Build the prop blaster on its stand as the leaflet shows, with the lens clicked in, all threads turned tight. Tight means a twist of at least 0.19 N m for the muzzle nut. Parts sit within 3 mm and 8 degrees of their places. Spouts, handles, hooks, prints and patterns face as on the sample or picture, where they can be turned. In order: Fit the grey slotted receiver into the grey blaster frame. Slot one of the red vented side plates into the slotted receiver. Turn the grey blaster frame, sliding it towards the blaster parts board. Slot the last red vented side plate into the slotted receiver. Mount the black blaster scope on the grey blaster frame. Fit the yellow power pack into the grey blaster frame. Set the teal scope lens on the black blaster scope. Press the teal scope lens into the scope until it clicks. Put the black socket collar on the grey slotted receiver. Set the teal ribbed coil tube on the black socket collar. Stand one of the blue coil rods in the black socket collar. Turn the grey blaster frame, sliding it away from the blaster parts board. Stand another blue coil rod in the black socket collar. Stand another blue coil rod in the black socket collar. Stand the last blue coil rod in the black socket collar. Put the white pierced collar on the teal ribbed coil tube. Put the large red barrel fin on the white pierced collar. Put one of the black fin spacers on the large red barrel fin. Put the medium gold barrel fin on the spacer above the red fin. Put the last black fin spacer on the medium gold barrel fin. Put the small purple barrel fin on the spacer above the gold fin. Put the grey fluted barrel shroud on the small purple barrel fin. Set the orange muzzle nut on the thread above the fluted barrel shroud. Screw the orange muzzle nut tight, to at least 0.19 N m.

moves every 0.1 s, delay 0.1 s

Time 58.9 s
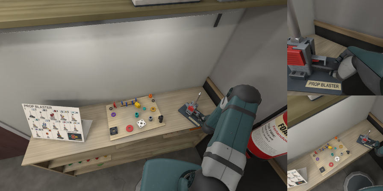C551 R609719368481586548592499539012t512531623i514570625m507545563e588589320 E511551

Rt500498500i500502500
Rt500497500i500504500
Rt501489500i500507500m500499503
R498499501t502490501i501506500m500499506
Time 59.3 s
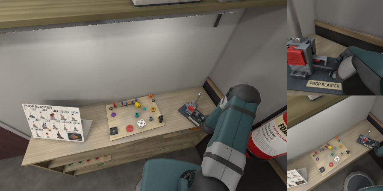C551 R609719369480586548592500539017t511528624i514574626m507545563e588589320 E511551

R499492500t503493501i501501500
R499485500i501498500m499500506
R500483500i500497500m499500506
R500485500
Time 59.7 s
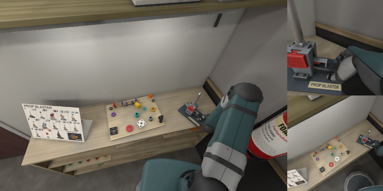C551 R608715369480586548592500539026t514519625i515577626m506543570e587586319 E511551

R500490500
Rm500500501
hold
hold
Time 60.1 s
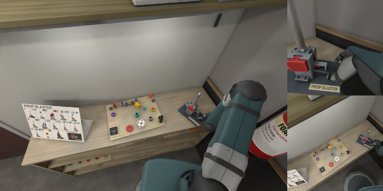C551 R608712369480586548592500539026t514519625i515576626m506543574e586581318 E511551

hold
R494495497500500500500i500499500
R487489493501499501500
R475482490501498501500
R464477488502496501500
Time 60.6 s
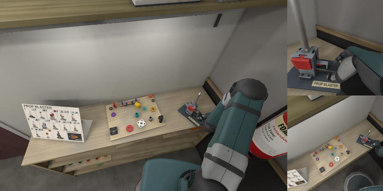C551 R605709367479585548592500540026t514519625i515575626m506543574e585579318 E511551

R452477492502493500500
R443481497503490501500
R437488504503488502500
R435494511503487502500
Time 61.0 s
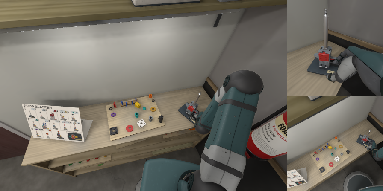C551 R584700364473583548586499550026t514519625i515575626m506543574e575570318 E511551

R436499516502486502500
R436502518502486502500
R435503518502486502500
R435503518502486503500
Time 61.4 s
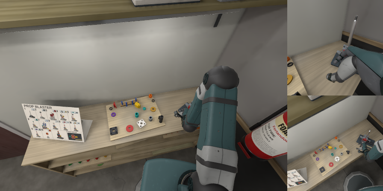C551 R557699370461581544575499566026t514519625i515575626m506543574e560570323 E511551

R435503518502487503500
R435503518502487503500
R436502518502487503500
R436502519502488503500
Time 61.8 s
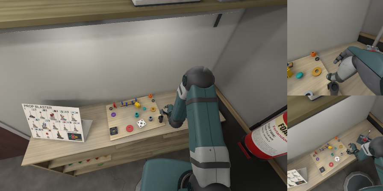C551 R530700377451578538561500580026t514519625i515575626m506543574e543573327 E511551

R436503518502488503500
R436503518502489503500
R436502518502490503500
R436502518501490503500
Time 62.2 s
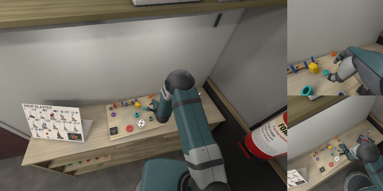C551 R503701385442575531547499588026t514519625i515575626m506543574e528577327 E511551

R436502517501491503500
R437503517501492503500
R437504518501492503500
R437505517501492503500
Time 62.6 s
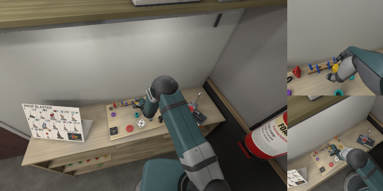C551 R476703392435572524535500594026t514519625i515575626m506543574e515583325 E511551

R437506516501492502500
R439508516501493502500
R446509514500494502500
R454509511500495501500
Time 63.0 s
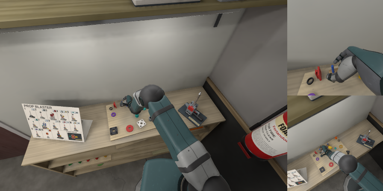C551 R450706399431570517524500597026t514519625i515575626m506543574e504593324 E511551

R467506508500496500500
R479504506
R490502503501499500500
R498501502
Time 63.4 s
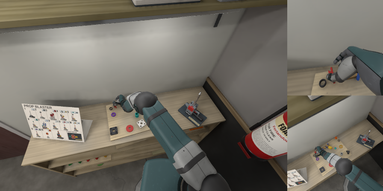C551 R436708401430570513519500598026t514519625i515575626m506543574e498602322 E511551

hold
hold
hold
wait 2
R499505500
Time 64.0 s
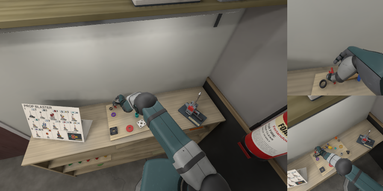C551 R437708402430570513519500598026t514519625i515575626m506543574e498603322 E511551

R498510500500500500500
R499512500
R500512500
R500511500500500500500
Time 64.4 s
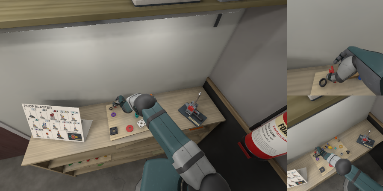C551 R436712402430570513518500598026t514519625i515575626m506543574e498606323 E511551

R500510500
hold
R501501500
hold
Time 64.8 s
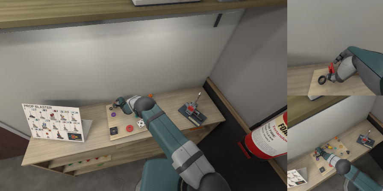C551 R436716402430570513518500598026t514519625i515575626m506543574e498610323 E511551

hold
R500500500t501506500i500494500
hold
Rt500501500i500498500
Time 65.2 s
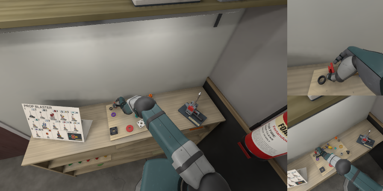C551 R436716402430570513518500598021t515521625i515572626m506543574e498610323 E511551

Rt501510498i501489498m500500499
Rt500501500i500498500m500500501
Rt501508498i501491498m500500499
R500500500500499499500t499498500i499503500m500500501
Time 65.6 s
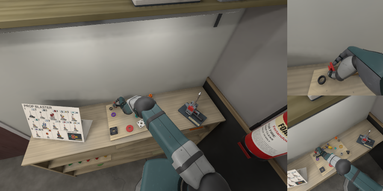C551 R436716402430570513518500598013t515527624i516566625m506543574e498610323 E511551

R499499500499497494500
R498498501498493488500t499496501
R497497502498488481500t500498501
R497497502499483477500
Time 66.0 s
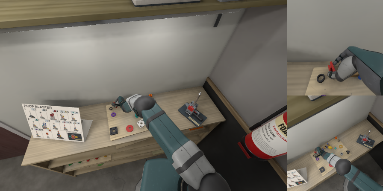C551 R436716402438578507511500599015t515525624i515568625m506543574e498608323 E511551

R496497502500480476500
R496498501502479477500
R496498500503478479500
R496499500505477481500
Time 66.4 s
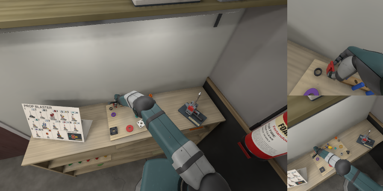C551 R435716402468595495482499598016t515525625i515568625m506543574e497608322 E511551

R496498500506476482500
R496499499507475483500
R497500498509475484500
R498500498511475485500
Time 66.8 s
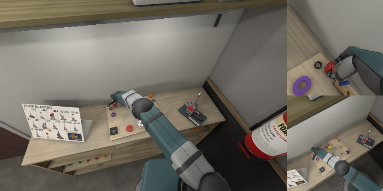C551 R435715402496600498448500586016t515525625i515568625m506543574e496611321 E511551

R498499497512475486500
R497500497513475487500
R498501496515476488500
R499501496516477490500
